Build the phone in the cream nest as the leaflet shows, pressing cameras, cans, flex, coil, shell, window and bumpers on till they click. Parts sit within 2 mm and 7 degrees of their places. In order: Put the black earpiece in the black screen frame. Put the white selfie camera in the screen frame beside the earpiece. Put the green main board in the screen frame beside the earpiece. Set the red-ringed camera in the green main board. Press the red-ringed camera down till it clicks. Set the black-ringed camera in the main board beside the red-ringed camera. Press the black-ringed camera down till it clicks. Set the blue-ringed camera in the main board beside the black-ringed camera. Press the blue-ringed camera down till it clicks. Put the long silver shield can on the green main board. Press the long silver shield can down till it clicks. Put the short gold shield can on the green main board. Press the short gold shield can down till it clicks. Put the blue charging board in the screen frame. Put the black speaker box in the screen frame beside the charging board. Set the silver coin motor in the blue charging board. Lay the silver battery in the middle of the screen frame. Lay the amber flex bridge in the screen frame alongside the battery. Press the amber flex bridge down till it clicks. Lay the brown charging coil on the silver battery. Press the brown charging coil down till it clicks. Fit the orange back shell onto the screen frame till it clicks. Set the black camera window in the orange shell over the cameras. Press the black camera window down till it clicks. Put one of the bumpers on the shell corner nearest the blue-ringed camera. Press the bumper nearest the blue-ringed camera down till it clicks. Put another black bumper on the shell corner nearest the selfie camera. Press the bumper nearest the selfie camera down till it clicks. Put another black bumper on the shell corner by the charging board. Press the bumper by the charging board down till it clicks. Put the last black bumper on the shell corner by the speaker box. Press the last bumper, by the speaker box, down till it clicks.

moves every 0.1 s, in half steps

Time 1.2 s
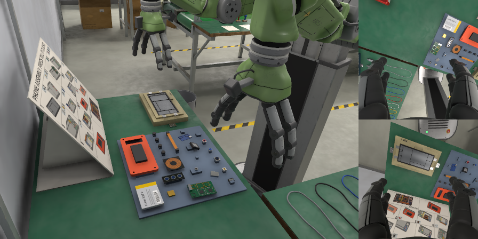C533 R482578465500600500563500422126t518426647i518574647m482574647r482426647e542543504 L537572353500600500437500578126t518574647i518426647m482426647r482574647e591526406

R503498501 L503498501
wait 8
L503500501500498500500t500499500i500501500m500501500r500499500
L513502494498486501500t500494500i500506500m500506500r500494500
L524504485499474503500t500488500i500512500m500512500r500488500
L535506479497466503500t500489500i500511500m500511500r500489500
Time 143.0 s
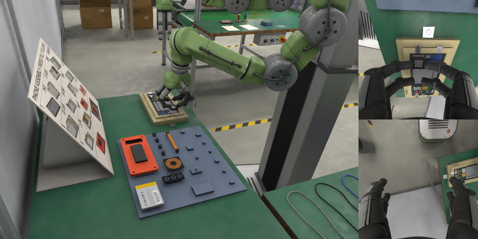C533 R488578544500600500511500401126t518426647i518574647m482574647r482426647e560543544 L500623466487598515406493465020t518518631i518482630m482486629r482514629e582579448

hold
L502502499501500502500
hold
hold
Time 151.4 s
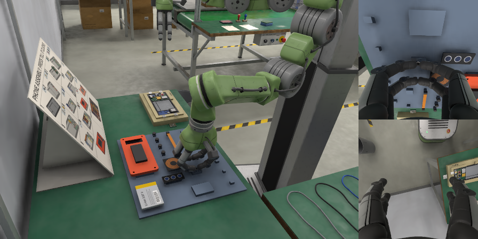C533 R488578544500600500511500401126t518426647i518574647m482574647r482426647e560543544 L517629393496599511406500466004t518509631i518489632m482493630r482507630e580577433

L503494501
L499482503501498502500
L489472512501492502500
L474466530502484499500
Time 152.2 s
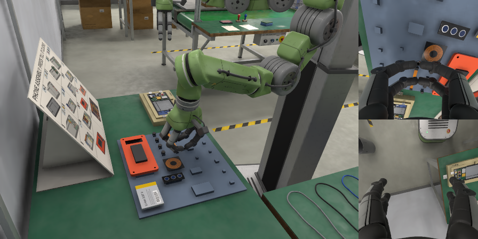C533 R488578544500600500511500401126t518426647i518574647m482574647r482426647e560543544 L505621407492599512417500444004t518509631i518490632m482493630r482507630e576576435

L449486590504462501500
L454488594505462502500
L461492596503460503500
L470494595503460503500
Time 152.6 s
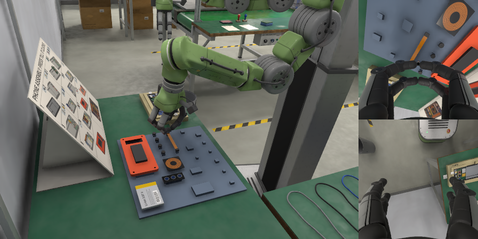C533 R488578544500600500511500401126t518426647i518574647m482574647r482426647e561543544 L495618426488599511435501424004t518509631i518490632m482493630r482507630e574577439

L477496597504460505500
L485498596506462504500
L492502594506462504500
L497506590503462503500
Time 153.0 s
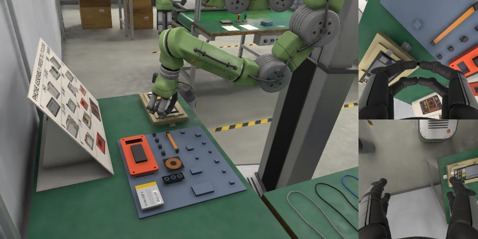C533 R488578544500600500511500401126t518426647i518574647m482574647r482426647e561543544 L491618443484598510456501410004t518509631i518490631m482493630r482507630e575579445

L501512582503464503500
L503514569503470503500
L504518549503478503500
L502520529503486501500
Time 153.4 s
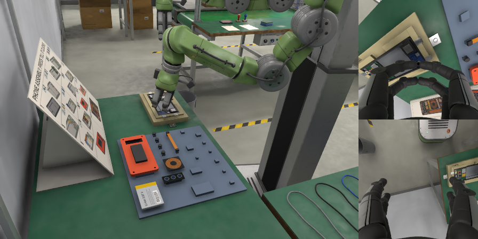C533 R488578544500600500511500401126t518426647i518574647m482574647r482426647e560543544 L490621460479598506480502402004t518509631i518490631m482493630r482507630e577580448

L502516512
L503508503501498502500
hold
L502498499
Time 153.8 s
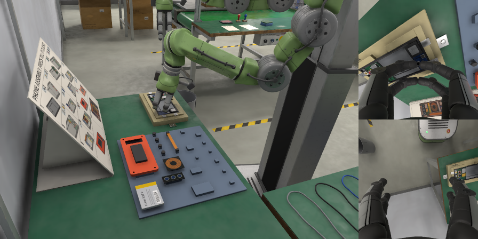C533 R488578544500600500511500401126t518426647i518574647m482574647r482426647e560543544 L490624462479597506483502402004t518509631i518490631m482493630r482507630e578580449

hold
hold
L502504499501500497500
L502510499501500496500
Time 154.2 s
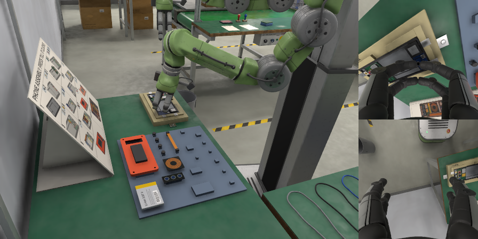C533 R488578544500600500511500401126t518426647i518574647m482574647r482426647e560543544 L490624462480598506483503402004t518509631i518490631m482493630r482507630e578580449

L502510499
L500506500
L502502499
hold
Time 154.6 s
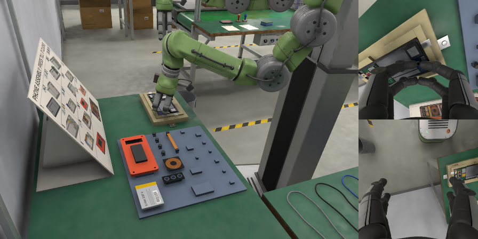C533 R488578544500600500511500401126t518426647i518574647m482574647r482426647e560543544 L490626462481598506483503402004t518509631i518490631m482493630r482507630e578580449

hold
L503498497
L503500497498500494500
L502502499494500489500
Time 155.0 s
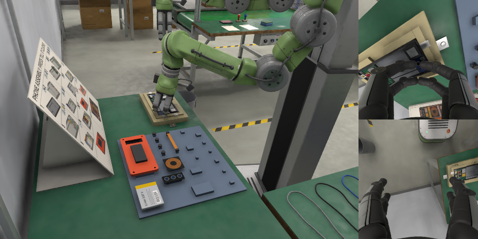C533 R488578544500600500511500401126t518426647i518574647m482574647r482426647e560543544 L491626461483598505483502402004t518509631i518490631m482493630r482507630e577580449

L501502502494500487500
L501500502494500489500
L501500502
L500500500499500498500
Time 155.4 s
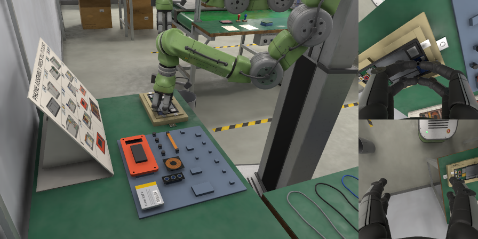C533 R488578544500600500511500401126t518426647i518574647m482574647r482426647e560543544 L491626462489599502483500401004t518509631i518490631m482493630r482507630e573579450

hold
hold
hold
Lt500499500i500502499
Lt500500501i500501500m500501500r500499500
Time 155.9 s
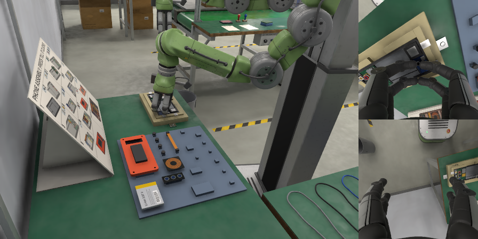C533 R488578544500600500511500401126t518426647i518574647m482574647r482426647e560543544 L490626462489599502483500401004t518509631i518490632m482493630r482507630e572579450

Lt500501500i500499500m500499500r500501500
Lt500502500i500498500m500498500r500502500
Lt500503500i500497500m500497500r500503500
Lt500503500m500497500r500503500
Lt500503500
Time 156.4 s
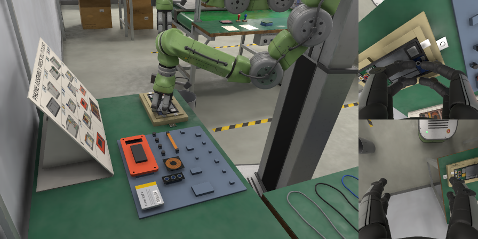C533 R488578544500600500511500401126t518426647i518574647m482574647r482426647e560543544 L490626462489599502483500401009t518512631i518487632m482490630r482510630e572579450

Lt500503500
L502496499
L502488499t500500501
L502482499t500499500m500499500r500501500
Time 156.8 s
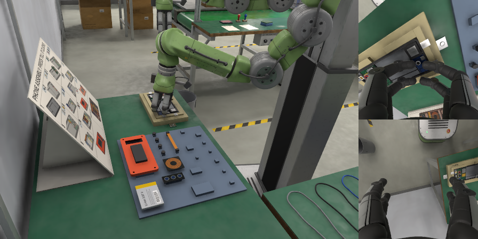C533 R488578544500600500511500401126t518426647i518574647m482574647r482426647e560543544 L490625462489599502483500401012t518514631i518487632m482489630r482511630e572578450

L502482499i500500499
L502486499t500499499i500501499m500499500r500501500
Lm500499500r500501500
hold
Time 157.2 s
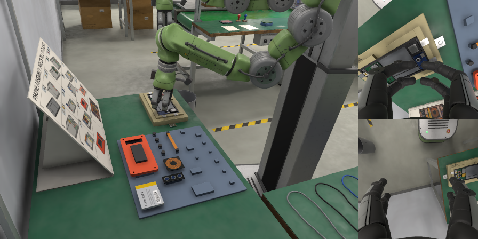C533 R488578544500600500511500401126t518426647i518574647m482574647r482426647e560543544 L490623462489599502483500401010t518513631i518487631m482488630r482512630e572578450

hold
L502490489500504500500t500505500i500495500m500494500r500506500
L502482476499508498500t500511501i500489500m500489500r500512500
L501480455499514498500t500515501i500484500m500484500r500516500
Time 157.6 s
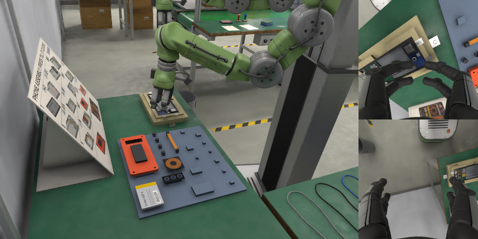C533 R488578544500600500511500401126t518426647i518574647m482574647r482426647e560543544 L490620458490599502479500402024t518521631i518480631m482480631r482520630e571578449

L499484435499520498500t500515502i500484502m500484502r500516502
L497488412499526498500t500510501
L496490398499530496500i500494501
L498492391497534497500
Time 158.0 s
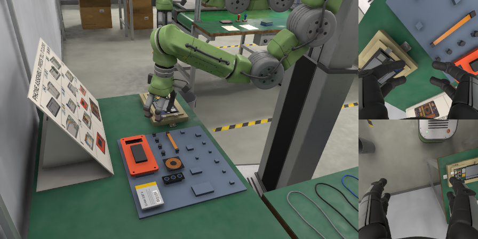C533 R488578544500600500511500401126t518426647i518574647m482574647r482426647e561543544 L490618440492600504460501408050t518533632i518467633m482467632r482533632e569576444

L497494389497534497500
L497498389497534497500
L497500389497534497500
L498502391495536498500
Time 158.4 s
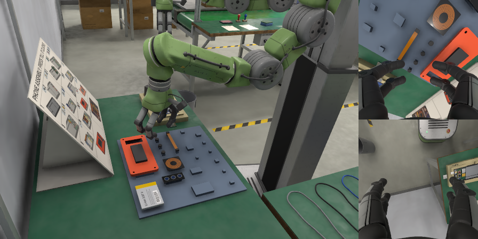C533 R488578544500600500511500401126t518426647i518574647m482574647r482426647e561543544 L489618419495600505442501419051t518534632i518467633m482467632r482533632e565573437

L498502391495536498500
L498504391495534498500
L498506391496534499500
L498508391496534499500
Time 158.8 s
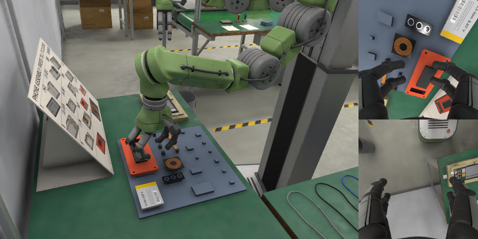C533 R488578544500600500511500401126t518426647i518574647m482574647r482426647e561543544 L489620393498600503421501439051t518534632i518467633m482467632r482533632e559568427

L498510391496534499500
L498512397496532499500
L498512408496530499500
L499514424494524500500
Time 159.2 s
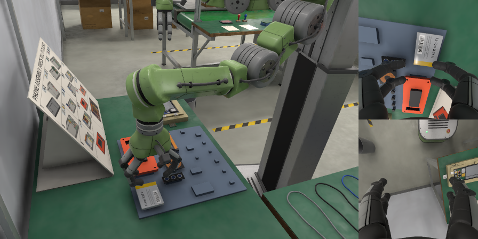C533 R488578544500600500511500401126t518426647i518574647m482574647r482426647e561543544 L488623372500600502409501458051t518534632i518467633m482467632r482533632e553562416

L500516441494518502500
L499516462496512501500
L498514477498508501500
hold
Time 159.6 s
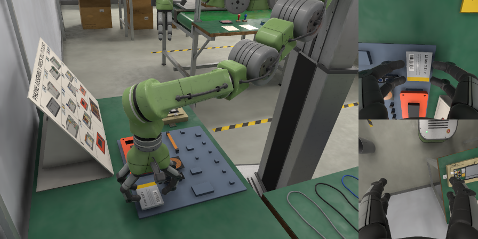C533 R488578544500600500511500401126t518426647i518574647m482574647r482426647e561543544 L488626364501600501406501465051t518534632i518467633m482467632r482533632e550558410

L502502499
hold
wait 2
L501498502
L501500502
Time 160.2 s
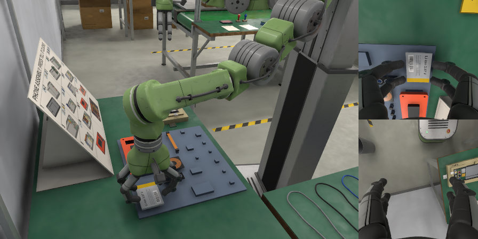C533 R488578544500600500511500401126t518426647i518574647m482574647r482426647e561543544 L488627365500600500406500465051t518534632i518467633m482467632r482533632e550558410

L501506502
L501510502
L500508500
L503506501
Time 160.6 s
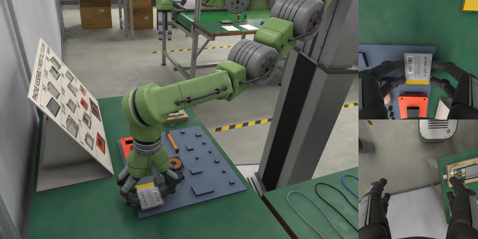C533 R488578544500600500511500401126t518426647i518574647m482574647r482426647e561543544 L488629365500600500406500465051t518534632i518467633m482467632r482533632e549558410

hold
L503500501
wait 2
Lt500497498i500503498m500503498r500497498
Lt500498499i500503499m500502499r500498499
Lt500496499i500506499m500506499r500494499
